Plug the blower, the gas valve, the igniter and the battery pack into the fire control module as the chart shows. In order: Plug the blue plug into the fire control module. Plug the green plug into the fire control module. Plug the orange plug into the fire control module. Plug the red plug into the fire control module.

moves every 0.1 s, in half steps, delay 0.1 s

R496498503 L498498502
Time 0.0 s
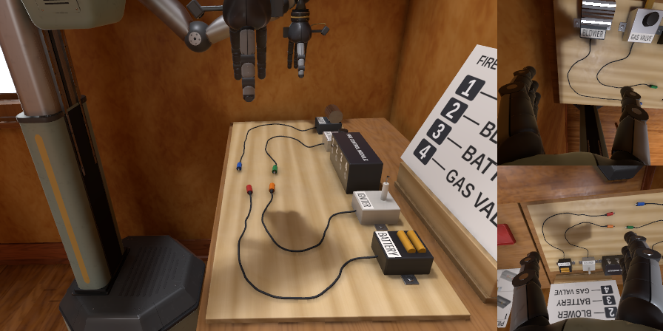C527 R499535399500600500502500600126t500425645i523574647m500574647r477574647e434426381 L540560544500600500499500400126t500576645i523426647m500426647r477426647e456532554

Li500498499r500498499
Li500490495r500490495
Li500486493r500486493
Li500480489r500480489
Li500484491r500484491
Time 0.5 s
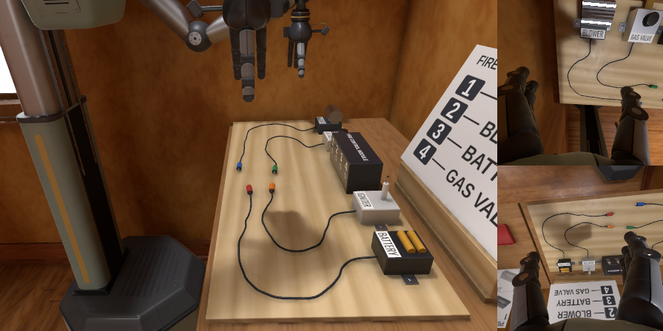C527 R499535399500600500502500600126t500425645i523574647m500574647r477574647e434426381 L540559544500600500499500400126t500576645i523413640m500426647r477413640e456532555

Li500487491r500487491
Li500491492r500491492
hold
hold
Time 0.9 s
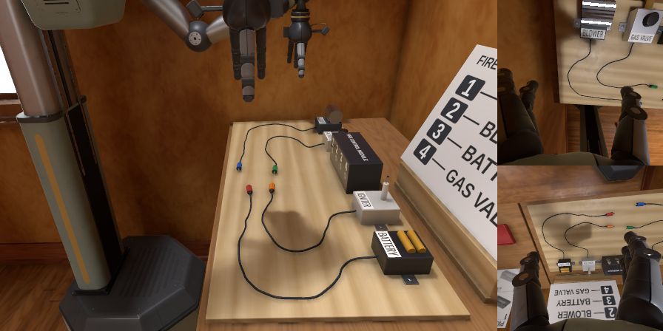C527 R499535399500600500502500600126t500425645i523574647m500574647r477574647e434426381 L540559544500600500499500400126t500576645i523400632m500426647r477400632e456532555

B501497499
Li500499500r500499500 B502489495
B504479489
B505468484
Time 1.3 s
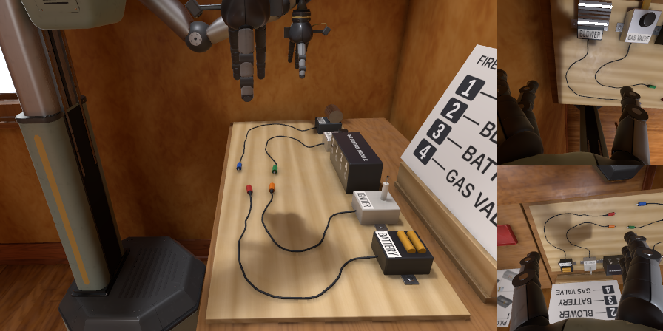C527 R498534396500600499503501600126t500425645i523574647m500574647r477574647e433426379 L541560541500600500498500400126t500576645i523397628m500426647r477397628e456532552

B507459480
R498502490 B508451476
B509446473
B510442471
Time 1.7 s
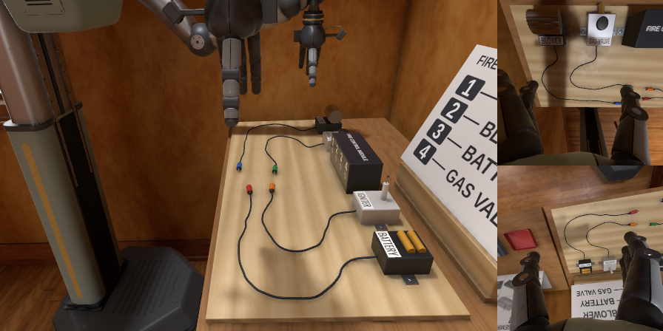C527 R493535363499600499511501599126t500425645i523574647m500574647r477574647e426426352 L547560504500600500490500400126t500576645i523397629m500426647r477397629e463532522

B510441470
B509441470
B509442471
B509446473
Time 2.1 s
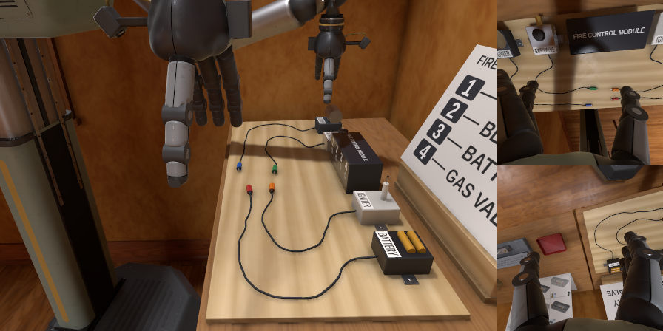C527 R484535331499600500519500598126t500425645i523574647m500574647r477574647e418426328 L549560467500600500482500402126t500576645i523398629m500426647r477398629e467532496

B508451475
B507459479
B506467484
B504477489
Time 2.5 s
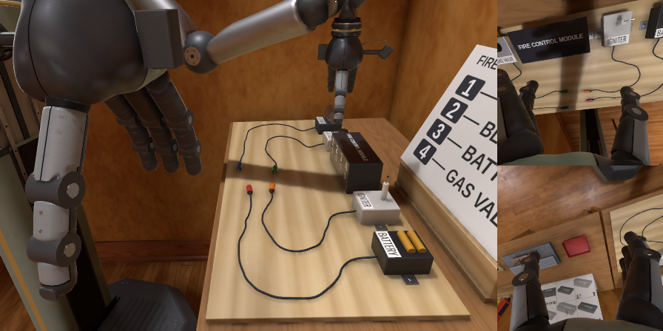C527 R473535300500600500526500597126t500425645i523574647m500574647r477574647e406426300 L549559432500600501475501403126t500576645i523398629m500426647r477398629e469532463

B502488494
hold
hold
hold
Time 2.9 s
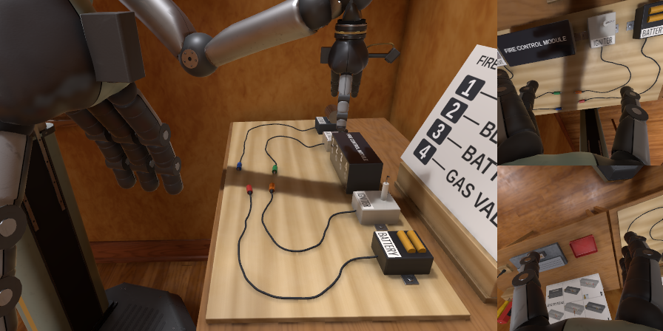C527 R472535297500600500527500596126t500425645i523574647m500574647r477574647e405426297 L548560428500600500474500404126t500576645i523398629m500426647r477398629e469532459

hold
hold
hold
hold
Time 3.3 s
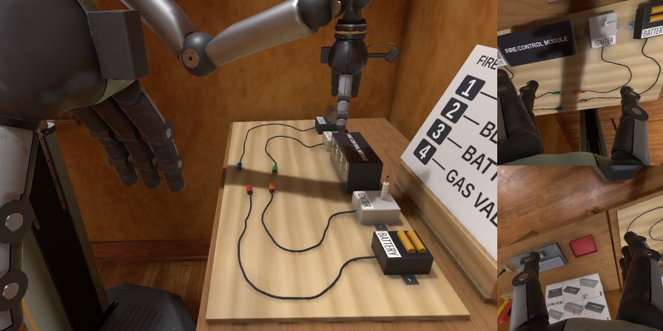C527 R472535297500600500527500596126t500425645i523574647m500574647r477574647e404426297 L548559427500600500474500404126t500576645i523398629m500426647r477398629e469532459

hold
hold
L498498502t500497500m500503500
Lt500493500m500507500
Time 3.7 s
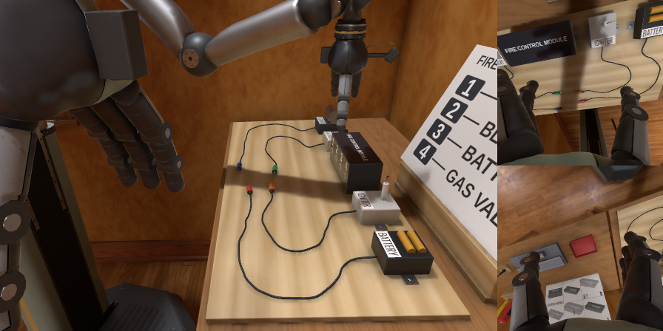C527 R472535297500600500527500596126t500425645i523574647m500574647r477574647e405426297 L548559427500600500474500403126t500575645i523398629m500427647r477398629e469532459

L498498500t500491500m500510500
Lt500489500m500510500
Lt500490500m500510500
Lt500492500m500511500
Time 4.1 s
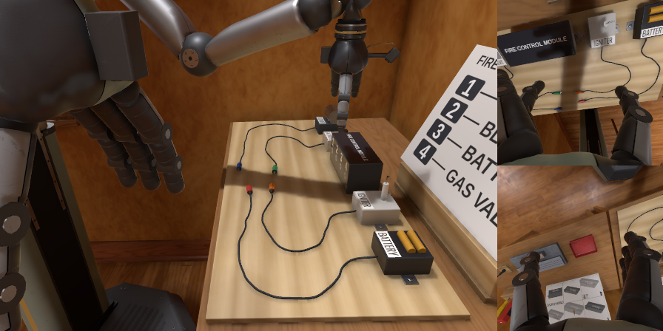C527 R472535297500600500527500596126t500425645i523574647m500574647r477574647e404426297 L548559427500600500474500404107t500563646i523398629m500439647r477398629e469532459

Lt500494500m500511500
R498498502 Lt500494500m500511500
Lt500494499m500511499
Lt500493499m500511495
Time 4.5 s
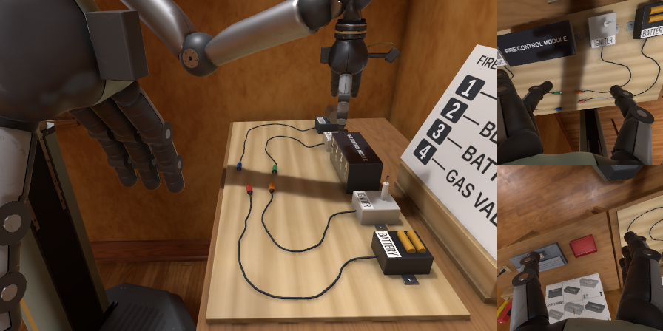C527 R472535297500600500527500596126t500425645i523574647m500574647r477574647e405426297 L548559427500600500474500404087t500557646i523398629m500452647r477398629e469532459

Lt500492499m500512490
Lt500492500m500511487
Lt500491497m500504493
Lt500491494m500503494
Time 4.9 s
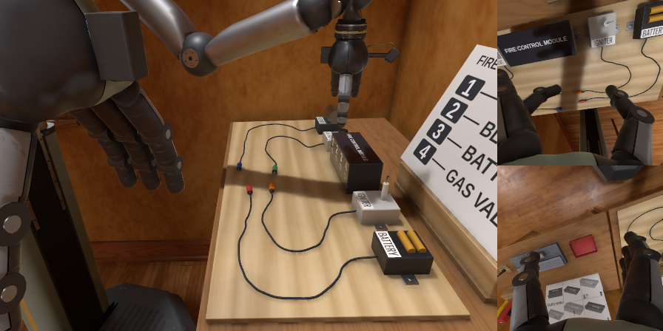C527 R472535297500600500527500596126t500425645i523574647m500574647r477574647e405426297 L548559427500600500474500404065t500548645i523398629m500466635r477398629e469532459

Lt500491491
Lt500491489
Lt500495493
Lt500497495
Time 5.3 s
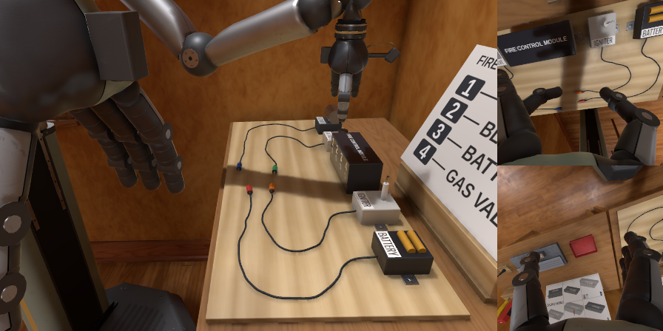C527 R472535297500600500527500596126t500425645i523574647m500574647r477574647e405426297 L548559427500600500474500404052t500537634i523398629m500467632r477398629e469532459

Lt500498497
Lt500499501m500503499
Lt500497503i500502502m500508498r500502502
Lt500500499i500500499m500499500r500500499
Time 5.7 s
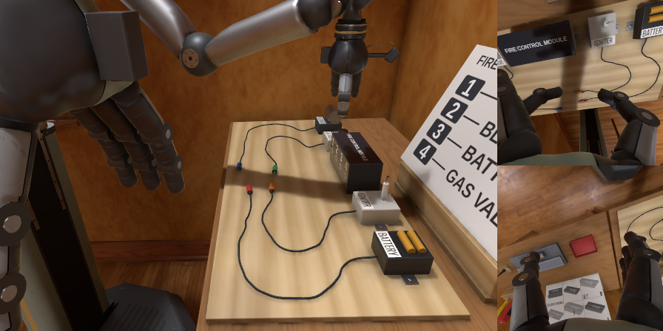C527 R472535297500600500527500596126t500425645i523574647m500574647r477574647e405426297 L548559427500600500474500404048t500535633i523398630m500469631r477398630e469532459

Lm500498501
Lt500500497
Li500496496r500496496
Li500496496m500499500r500496496
Li500496496r500496496
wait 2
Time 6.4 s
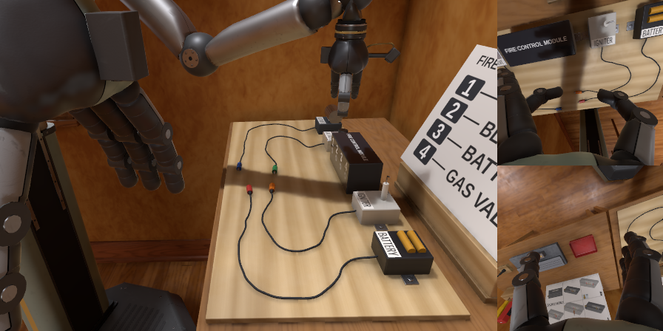C527 R472535297500600500527500596126t500425645i523574647m500574647r477574647e405426297 L548559427500600500474500404049t500534630i523401633m500467632r477401633e469532459

L497498505
Li500496496r500496496
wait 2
Li500496496r500496496
L500496500502504498500
L505492497503510493500
